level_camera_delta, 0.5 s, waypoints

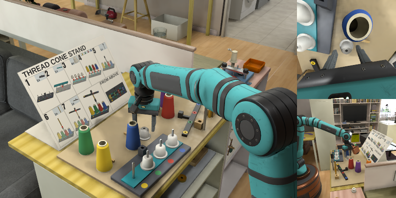R -13 761 1012, 0 100 0, -98 0 18, 58. Camera 820, 0 53 85, 100 0 0

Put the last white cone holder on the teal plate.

R500519500500500500500
